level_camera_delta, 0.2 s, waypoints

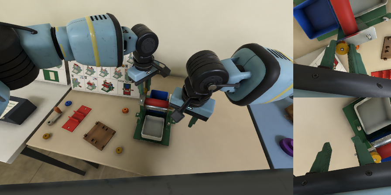R 126 375 208, 0 100 0, -88 0 47, 44. L -9 374 351, 0 100 0, -75 0 -66, 24. Base. Head -3 50. Camera 1347, 0 77 64, 100 0 0

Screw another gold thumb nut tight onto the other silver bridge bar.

R500500500 L500500500500498500476 B500500500
